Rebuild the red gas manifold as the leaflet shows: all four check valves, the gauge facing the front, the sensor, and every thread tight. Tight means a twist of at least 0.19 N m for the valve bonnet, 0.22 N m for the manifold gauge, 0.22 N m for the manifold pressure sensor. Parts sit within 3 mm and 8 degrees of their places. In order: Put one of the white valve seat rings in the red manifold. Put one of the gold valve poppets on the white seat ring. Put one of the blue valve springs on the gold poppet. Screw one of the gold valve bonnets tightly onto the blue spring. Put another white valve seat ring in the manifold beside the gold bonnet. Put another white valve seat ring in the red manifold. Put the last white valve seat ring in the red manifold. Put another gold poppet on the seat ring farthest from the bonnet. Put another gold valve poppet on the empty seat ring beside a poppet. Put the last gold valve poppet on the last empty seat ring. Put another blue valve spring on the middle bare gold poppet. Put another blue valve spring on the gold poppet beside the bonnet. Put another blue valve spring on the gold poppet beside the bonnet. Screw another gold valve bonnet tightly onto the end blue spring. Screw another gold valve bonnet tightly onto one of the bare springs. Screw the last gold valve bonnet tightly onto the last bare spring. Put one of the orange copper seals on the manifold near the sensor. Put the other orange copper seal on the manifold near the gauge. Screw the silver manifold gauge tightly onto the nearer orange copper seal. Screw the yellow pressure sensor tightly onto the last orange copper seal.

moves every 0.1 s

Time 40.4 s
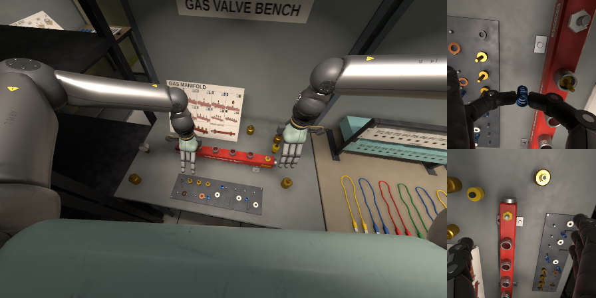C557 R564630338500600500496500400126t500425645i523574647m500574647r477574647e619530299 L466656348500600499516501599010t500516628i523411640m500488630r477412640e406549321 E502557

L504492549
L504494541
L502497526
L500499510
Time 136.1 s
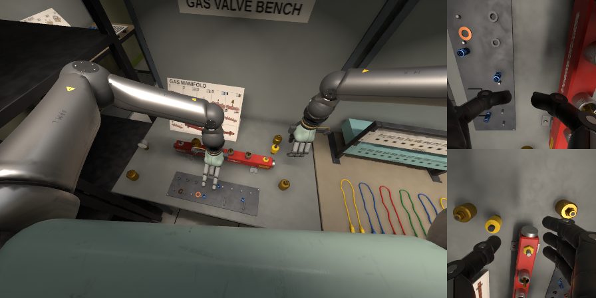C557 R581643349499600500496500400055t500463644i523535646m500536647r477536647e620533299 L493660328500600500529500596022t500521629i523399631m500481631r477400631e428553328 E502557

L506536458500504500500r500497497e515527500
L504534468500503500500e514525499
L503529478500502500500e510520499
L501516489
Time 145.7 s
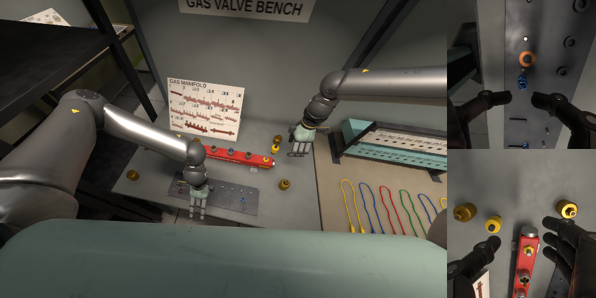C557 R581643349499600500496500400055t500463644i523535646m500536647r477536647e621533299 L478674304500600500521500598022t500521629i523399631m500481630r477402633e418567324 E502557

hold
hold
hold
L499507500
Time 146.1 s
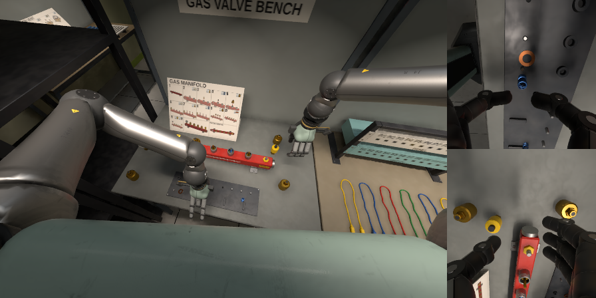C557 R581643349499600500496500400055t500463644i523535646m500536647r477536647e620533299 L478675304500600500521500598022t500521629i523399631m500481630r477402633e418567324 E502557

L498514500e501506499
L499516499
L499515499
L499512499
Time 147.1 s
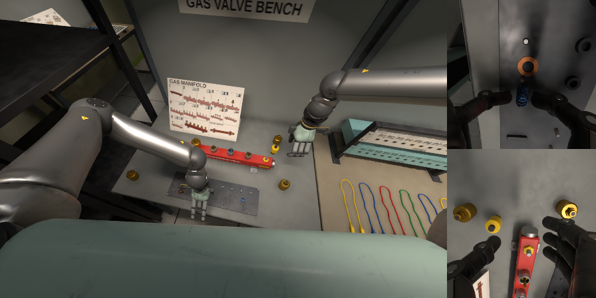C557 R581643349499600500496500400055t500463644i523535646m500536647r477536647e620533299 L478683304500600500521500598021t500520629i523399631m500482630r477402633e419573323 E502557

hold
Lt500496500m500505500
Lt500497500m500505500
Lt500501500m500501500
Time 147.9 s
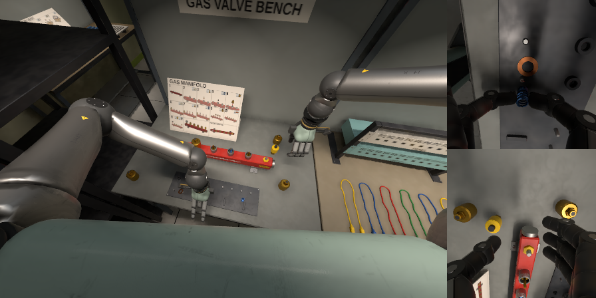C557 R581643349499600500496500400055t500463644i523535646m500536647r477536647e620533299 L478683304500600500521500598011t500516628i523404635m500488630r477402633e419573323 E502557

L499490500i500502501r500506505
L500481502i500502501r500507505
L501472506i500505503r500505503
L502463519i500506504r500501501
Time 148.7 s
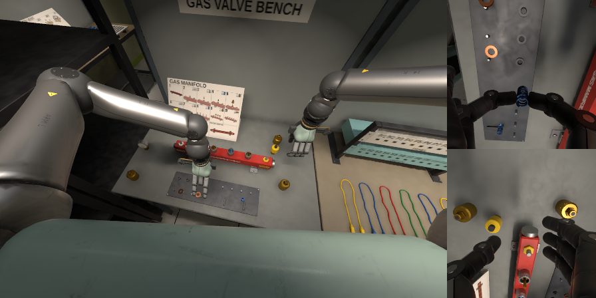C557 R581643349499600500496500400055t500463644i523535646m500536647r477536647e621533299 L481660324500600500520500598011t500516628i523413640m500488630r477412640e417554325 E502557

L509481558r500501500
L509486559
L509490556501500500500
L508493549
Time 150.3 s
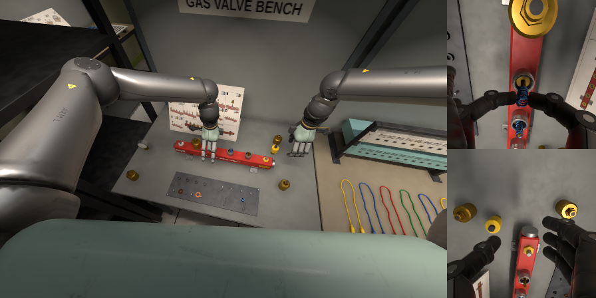C557 R581643349499600500496500400055t500463644i523535646m500536647r477536647e620533298 L487658359500600499520501598010t500516628i523413641m500488630r477412640e430552328 E502557

L499511499
L499511499
L499508500
L500504500
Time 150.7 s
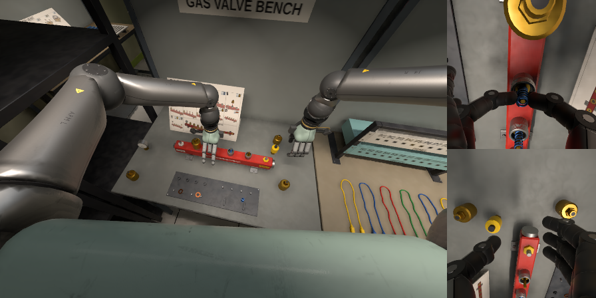C557 R581643349499600500496500400055t500463644i523535646m500536647r477536647e620533298 L487663359500600499520501598010t500516628i523413641m500488630r477412640e431555328 E502557

hold
hold
hold
Lt500499500m500502499
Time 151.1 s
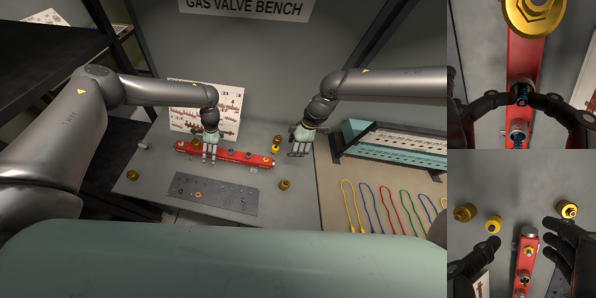C557 R581643349499600500496500400055t500463644i523535646m500536647r477536647e620533298 L487663360500600500520500598010t500516628i523413641m500488630r477412640e432555328 E502557

Lt500500501m500501500
Lt500501500m500499500
hold
Lt500501499m500499499
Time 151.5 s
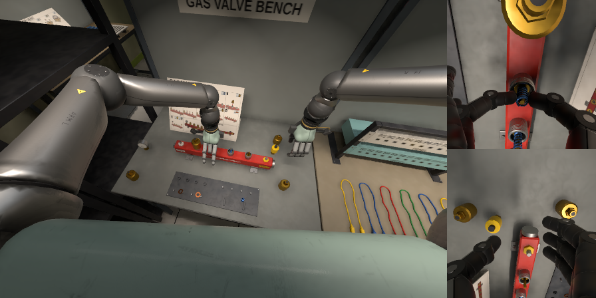C557 R581643349499600500496500400055t500463644i523535646m500536647r477536647e620533298 L487663360500600500520500598013t500517629i523413641m500487630r477412640e432555328 E502557

Lt500502500m500499500
L499497499t500505500m500496500
L499493499t500504500i500499499m500496500r500499499
L499487499t500502500i500492495m500496500r500492495e501489500
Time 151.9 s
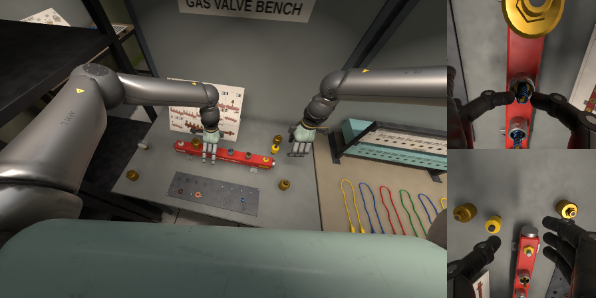C557 R581643349499600500496500400055t500463644i523535646m500536647r477536647e620533298 L487662360500600500520500598019t500520629i523413640m500484630r477412640e431555328 E502557

L500482496i500488492r500490494e499487499
L508484483500501500500i500489492r500491494
L517490468500502500500i500493494r500493494
L525497456500503500500i500496496r500496496
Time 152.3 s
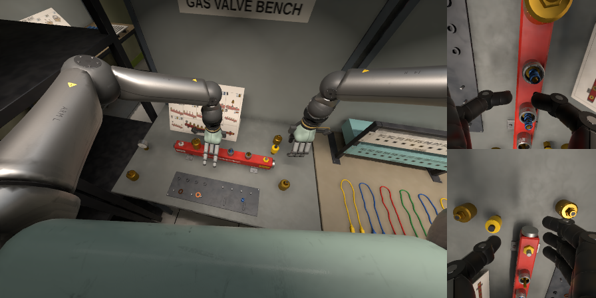C557 R581643349499600500496500400055t500463644i523535646m500536647r477536647e621533298 L491656353500600500522500598022t500521629i523402633m500481630r477402633e431551328 E502557

L530503447500503500500r500497498
L532508444500503500500r500498498
L531511445499503500500r500496496e528513501
L531514445499503500500r500496497e534513500
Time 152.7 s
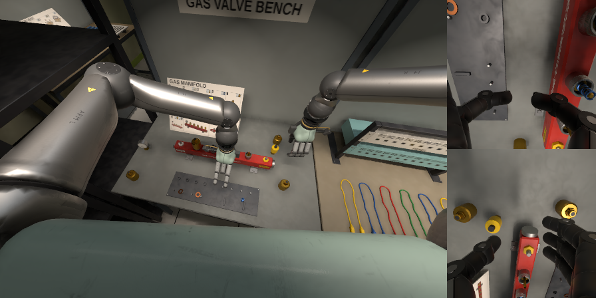C557 R581643349499600500496500400055t500463644i523535646m500536647r477536647e620533299 L505659330500600500526500596022t500521629i523402633m500481630r477401632e440555329 E502557

L530517446500503500500
L528521449500503500500
L527525451500503500500
L522526460500503499500
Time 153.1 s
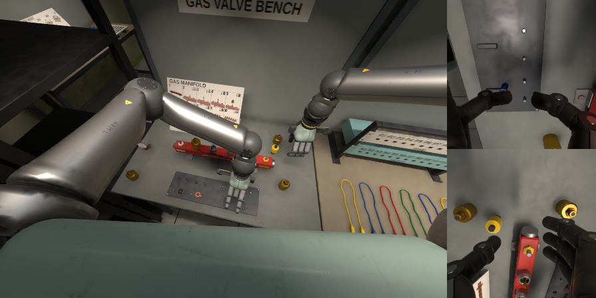C557 R581643349499600500496500400055t500463644i523535646m500536647r477536647e620533299 L519668308500600500531500595022t500521629i523402633m500481630r477397629e457564327 E502557

L516522470500503499500
L508512484
hold
hold
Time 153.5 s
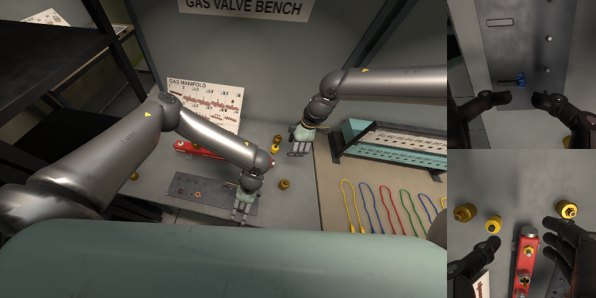C557 R581643349499600500496500400055t500463644i523535646m500536647r477536647e620533299 L523674300500600500533500594022t500521629i523402633m500481630r477397629e464570325 E502557

hold
L498506499
L497513499
L497516499
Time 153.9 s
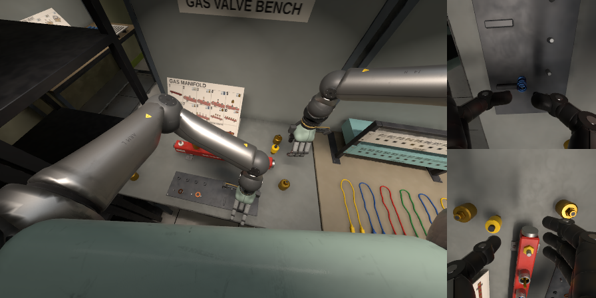C557 R581643349499600500496500400055t500463644i523535646m500536647r477536647e620533299 L523677300500600500533500594022t500521629i523402633m500481630r477397629e464571324 E502557

L497515499
L498512499
L499508500
hold
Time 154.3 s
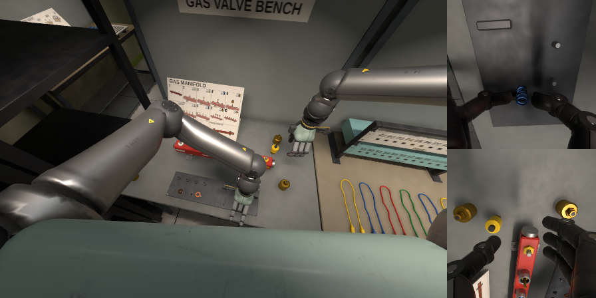C557 R581643349499600500496500400055t500463644i523535646m500536647r477536647e620533299 L523683300500600500533500594022t500521629i523402633m500481630r477397629e464575323 E502557

L499501499
hold
L499499499
Lt500498500m500501500
Lt500495500m500505500
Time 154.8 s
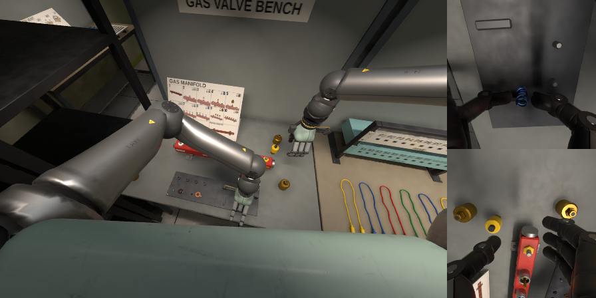C557 R581643349499600500496500400055t500463644i523535646m500536647r477536647e620533299 L523683300500600500533500594021t500520629i523402633m500481630r477397629e464575323 E502557

hold
Lt500496500m500505500
Lt500497500m500505500
Lt500497500m500505500
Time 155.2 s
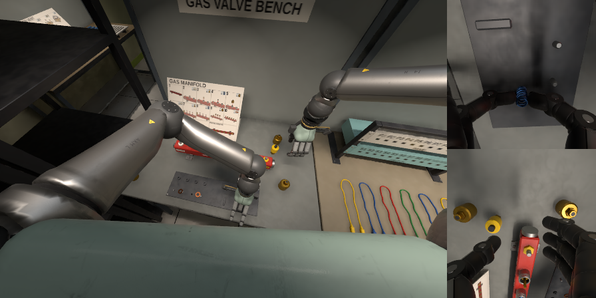C557 R581643349499600500496500400055t500463644i523535646m500536647r477536647e620533299 L523683300500600500533500594012t500516629i523402633m500487631r477397629e464575323 E502557

Lt500500499m500502499r500501501
Lt500500498i500499499m500503497r500505504
Li500501501r500506505
L499496499t500497499i500502502m500504498r500506505
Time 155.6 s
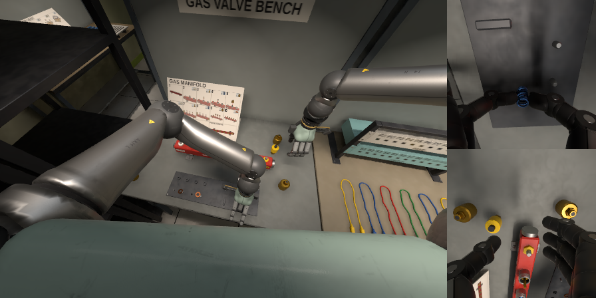C557 R581643349499600500496500400055t500463644i523535646m500536647r477536647e620533299 L523683300500600500533500594011t500517628i523403634m500488630r477401632e464575323 E502557

L499491499i500502501r500506505
L499482501500499500500i500502501r500506505
L500473505i500502501m500504499
L501465516500498500500i500505503r500501501
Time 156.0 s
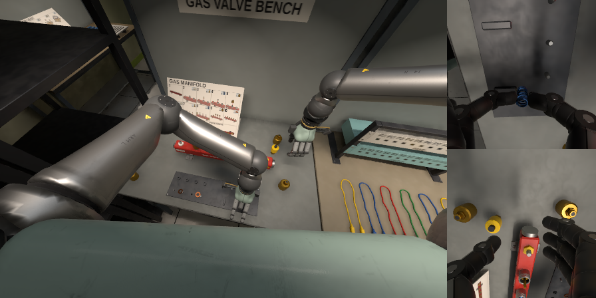C557 R581643349499600500496500400055t500463644i523535646m500536647r477536647e620533299 L523676302500600500532500595010t500516628i523406636m500488630r477407637e463571325 E502557

L503460527500497500500i500506504r500499499
L505462537500497500500
L506468545500496500500e498473504
L507474552500496501500
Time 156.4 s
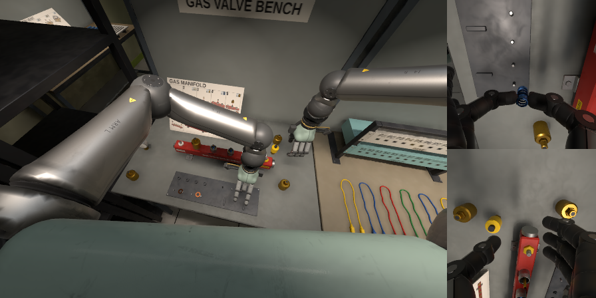C557 R581643349499600500496500400055t500463644i523535646m500536647r477536647e620533299 L525660318500600500527500596010t500516628i523412640m500488631r477409639e460559327 E502557

L509480553500497500500i500502501
L509485555500497500500e514480498
L507489553501497500500e518481496
L506492546501497500500e519491496
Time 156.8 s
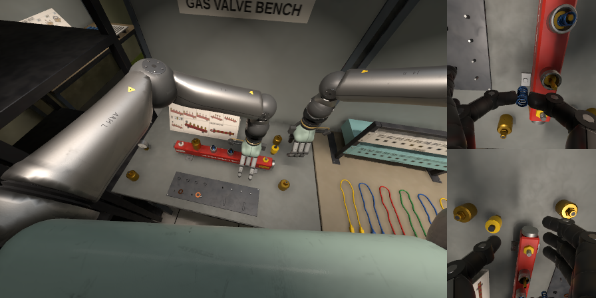C557 R581644349499600500496500400055t500463644i523535646m500536647r477536647e620533299 L529654342500600499523501597010t500516628i523414641m500488631r477410639e465551327 E502557

L504496533
L502498518501499499500
hold
hold
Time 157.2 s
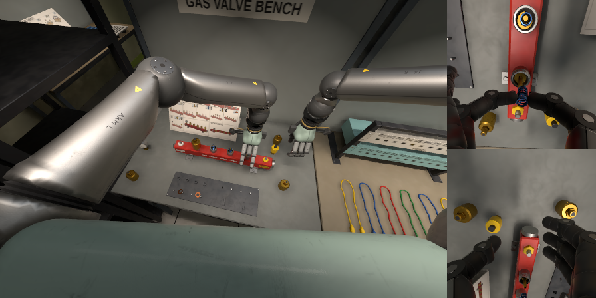C557 R581643349499600500496500400055t500463644i523535646m500536647r477536647e620533298 L530653351500600499521501598010t500516628i523414641m500488631r477410639e468550325 E502557

hold
hold
hold
L499502497
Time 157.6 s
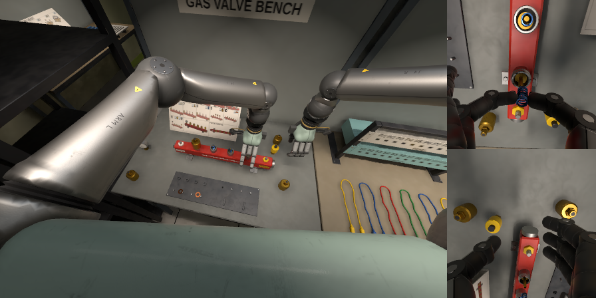C557 R581643349499600500496500400055t500463644i523535646m500536647r477536647e620533299 L530653351500600500521500598010t500516628i523414641m500488631r477410639e468550326 E502557

L499506496
L499509496
L499510498
L499510499
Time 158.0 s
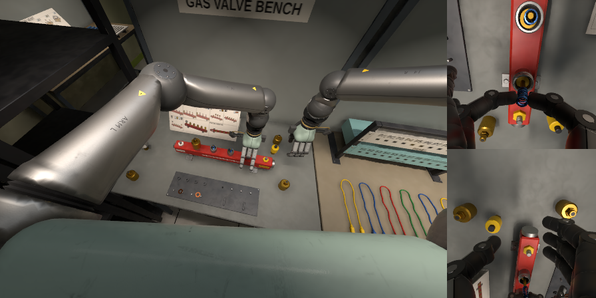C557 R581643349499600500496500400055t500463644i523535646m500536647r477536647e620533299 L530657350500600500521500598010t500516628i523414641m500488631r477410639e469553325 E502557

L499511499
L499511499
L499510499
L500507499
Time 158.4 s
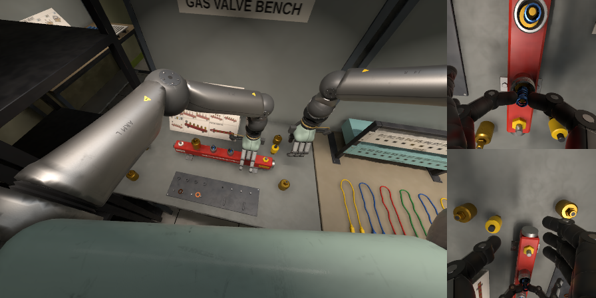C557 R581643349499600500496500400055t500463644i523535646m500536647r477536647e620533299 L530662350500600499521501598010t500516628i523414641m500488631r477410639e470556325 E502557

L501504500
hold
hold
hold
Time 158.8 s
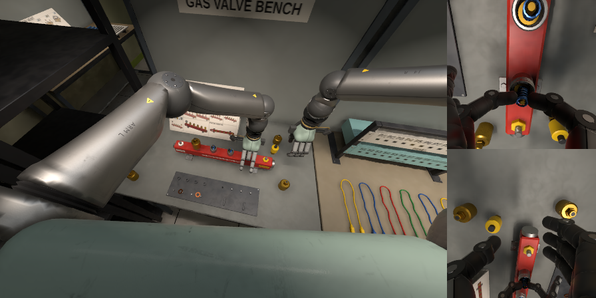C557 R581643349499600500496500400055t500463644i523535646m500536647r477536647e620533299 L531663351500600500521500598010t500516629i523414641m500488631r477410639e471557324 E502557

hold
hold
R498500487500494500500e507506495 Lt500499499m500503498r500498498
R497503473500488500500e516515488 L499499499500499500500t500499500m500501500r500499499
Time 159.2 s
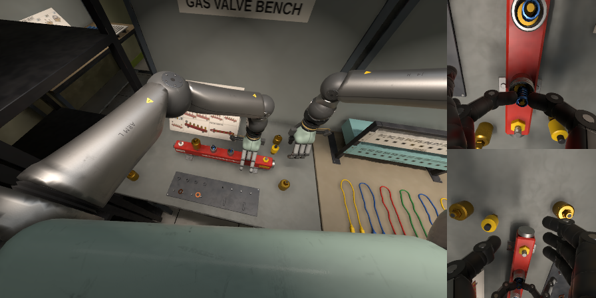C557 R581644345499600499503499400055t500463644i523535646m500536647r477536647e622534297 L531663351500600500520500598010t500516629i523414641m500488631r477411640e471557324 E502557

R496509461501482500500e520518483 L499499498t500501500m500499500r500499500
R495518453501477500500e517521484 L499499498500500500500
R494527455500475500500e513525488 Lt500501500m500499500
R495534461500475500500e510525491 L498498499t500502500m500499500
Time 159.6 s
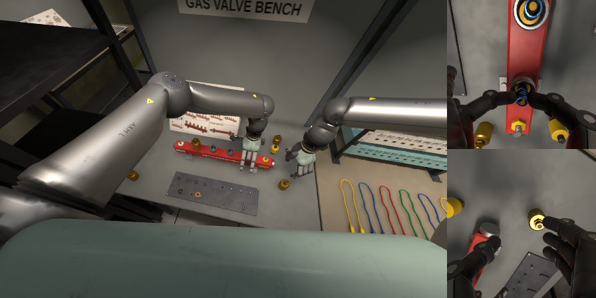C557 R578654327500600500537500407055t500463644i523535646m500536647r477536647e629543291 L531663351500600499520501598013t500517629i523414641m500486631r477410639e471557325 E502557

R495534471500479500500e506526495 L498497500t500504500m500496500r500501501
R496528480500484500500e502523497 L498494500t500505500i500494496m500495500r500495497
R498516489500491500500e501512499 L499487499t500503500i500489493r500492494
L497480498t500501500i500488492r500491493
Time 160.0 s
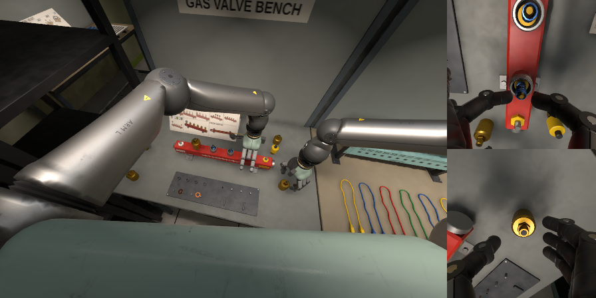C557 R578664320500600500555500416055t500463644i523535646m500536647r477536647e631552289 L531659351500600500520500598022t500521629i523406636m500482631r477406636e470555325 E502557

L488473498500499500500i500490493
L476469498500497500500i500494495
R498499499 L460474500500496500500r500496496
L448480501500495500500i500498498
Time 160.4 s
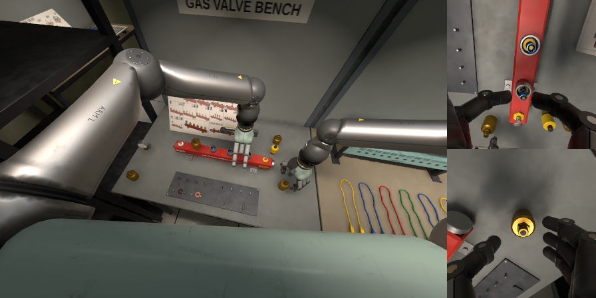C557 R578664320500600500554500416055t500463644i523535646m500536647r477536647e631552289 L518648351500600500516500599022t500521629i523400631m500481631r477400632e458547328 E502557

L441486501499494500500r500497497
L440490500499495500500i500497498
L442493500499495500500i500497497e449493497
L446496500500495500500i500498498e455494494
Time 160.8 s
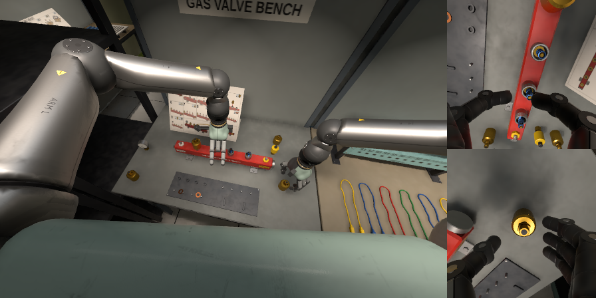C557 R578664320500600500554500416055t500463644i523535646m500536647r477536647e631552289 L493644351501600500507500600022t500521629i523398629m500481631r477401632e433544328 E502557

L454498500500496501500e461496493
L464498500500497500500r500496496e471497493
L480499500499498500500e485498496
Le499502500
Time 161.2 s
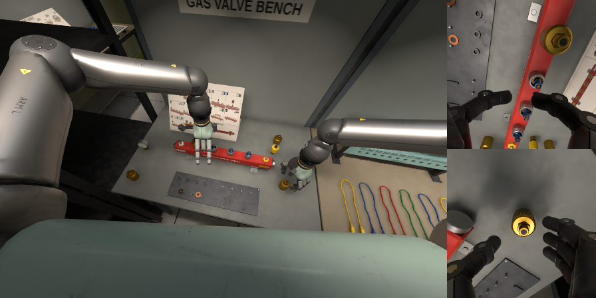C557 R578664320500600500554500416055t500463644i523535646m500536647r477536647e632552289 L481643352501600500503500600022t500521629i523397629m500481631r477401632e420541326 E502557

hold
hold
hold
hold
hold
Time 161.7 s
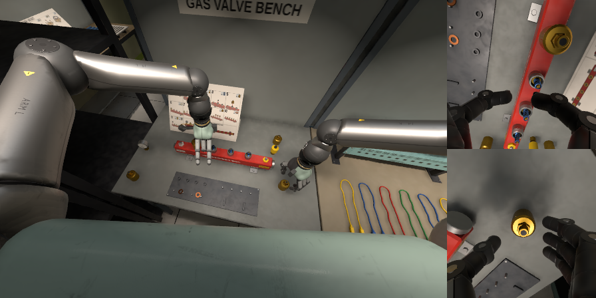C557 R578664320500600500554500416055t500463644i523535646m500536647r477536647e631552289 L481644352500600499503501600022t500521629i523397629m500481631r477401632e420542326 E502557

R498498499
hold
L499499499
hold
hold
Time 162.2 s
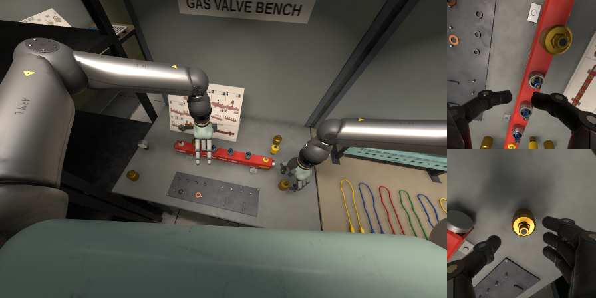C557 R578664320500600500554500416055t500463644i523535646m500536647r477536647e631552289 L481644352500600499503501600022t500521629i523397629m500481631r477401632e420542326 E502557

R500503497
R500508495
R500514495
R500518497
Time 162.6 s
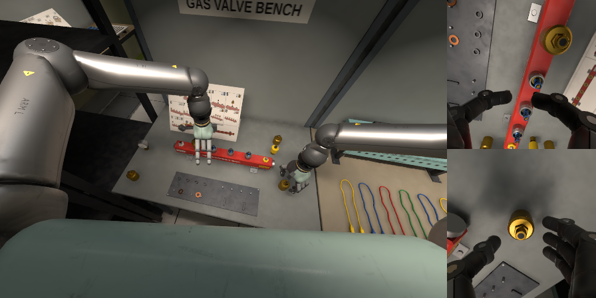C557 R578669318500600499554500416055t500463644i523535646m500536647r477536647e631554289 L481644352500600499503501600022t500521629i523397629m500481631r477401632e420542326 E502557

R499520498
R499519499
R499515499
R499509499
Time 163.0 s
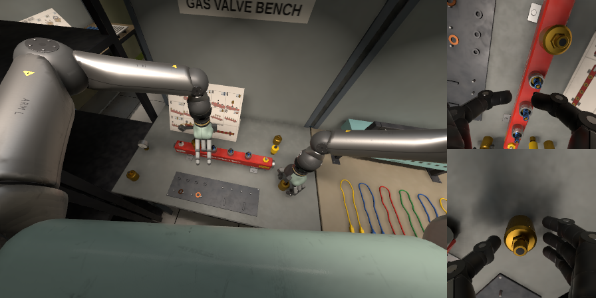C557 R578677318500600499554499416055t500463644i523535646m500536647r477536647e629559290 L481644352500600499503501600022t500521629i523397629m500481631r477401632e420542326 E502557

R499504499
hold
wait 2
Rt500503501i500497500m500496500r500496500
R499499499500499501500t500506501i500493500m500493500r500493500
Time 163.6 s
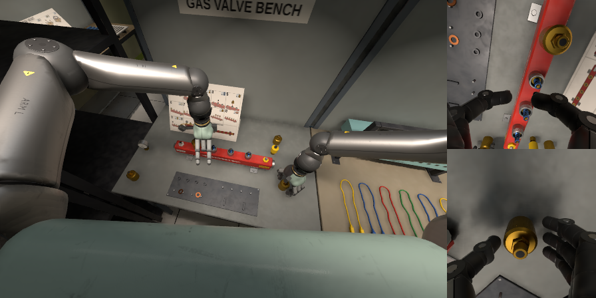C557 R578678318500600500554500416054t500464645i523535646m500536647r477536647e629559291 L481644352500600499503501600022t500521629i523397629m500481631r477401632e420542326 E502557

Rt500510500i500490500m500490500r500490500
R499499499500500500500t500511500i500489500m500489500r500489500
Rt500503499i500500499m500499499r500499499
Rt500511497i500498499m500495498r500497499
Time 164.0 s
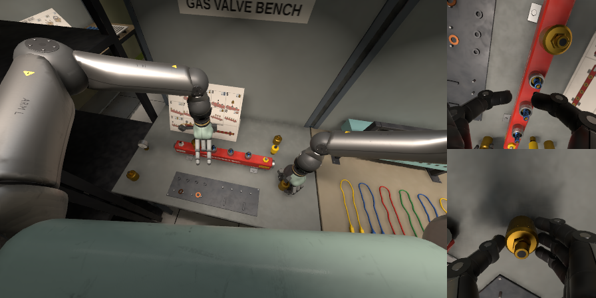C557 R578678318499600500555500416041t500470645i523525646m500529647r477525647e629559290 L481644352500600499503501600022t500521629i523397629m500481631r477401632e420542326 E502557

Rt500522491i500493497m500488496r500493497
R500498499t500528489i500488497m500483496r500488497
Rt500524490m500480494r500490497
R499497499t500525490i500490498m500473492r500487496
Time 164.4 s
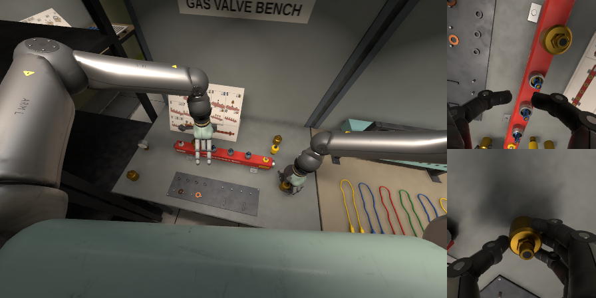C557 R578678318499600499555500416038t500476643i523520644m500532647r477523645e629559290 L481644352500600499503501600022t500521629i523397629m500481631r477401632e420542326 E502557

R499495499r500486496
R499490500
R496479501r500488497
R492469504
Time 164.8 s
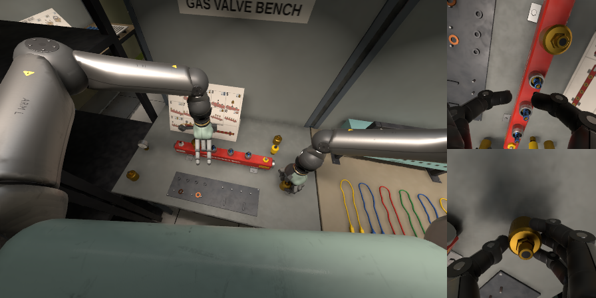C557 R578673318499600499555500416038t500476643i523519645m500531647r477522645e630557290 L481644352500600499503501600022t500521629i523397629m500481631r477401632e420542326 E502557

R483460510e492479512
R472455517
R461459523
R453466528
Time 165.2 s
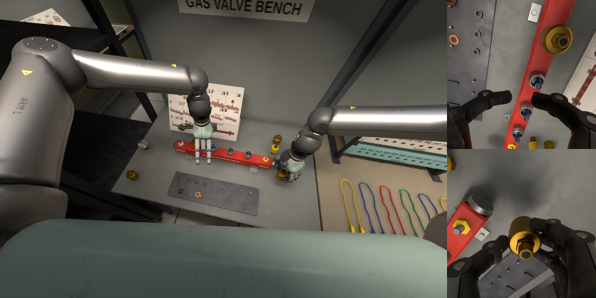C557 R566655326499600500555501416038t500476643i523519645m500531647r477522645e624548297 L481643352500600499503501600022t500521629i523397629m500481631r477401632e419542326 E502557

R450474530
R448479532
R448484531
R448488530e448495529
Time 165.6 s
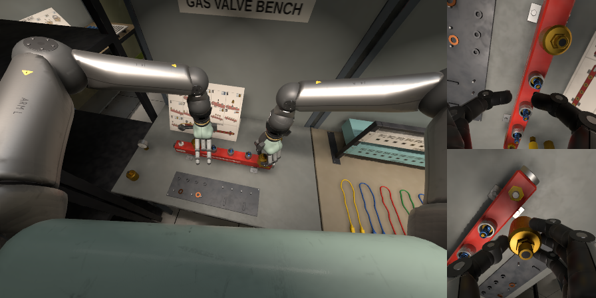C557 R544646340499600499555500416038t500476643i523519645m500531647r477522645e605544312 L481643352500600499503501600022t500521629i523397629m500481631r477401632e420542325 E502557

R456493525e454497522
R465495520e462500516
R482497510e480501508
R495499502
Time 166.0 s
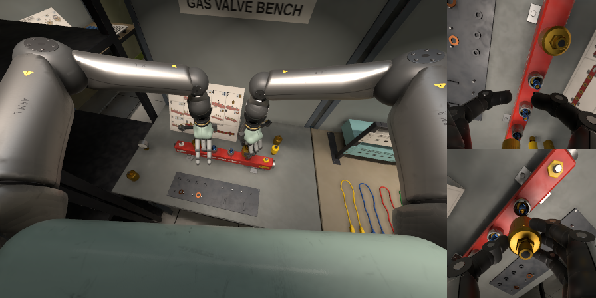C557 R530645349500600499555500416038t500476643i523519645m500531647r477521645e590544319 L481644351501600499503501600022t500521629i523397629m500481631r477401632e420542325 E502557

hold
hold
hold
hold
